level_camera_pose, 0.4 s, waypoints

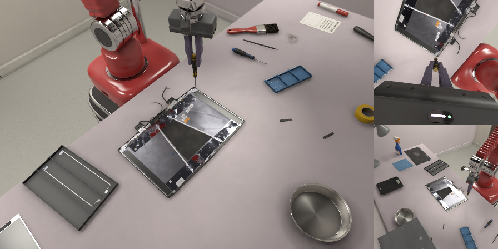R -10 577 663, 1 100 4, -94 -1 33, 17. Camera 720, -5 82 58, 100 6 0
R498644416501600504406499533017

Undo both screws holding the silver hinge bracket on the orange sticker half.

R498644416502600501455500589008
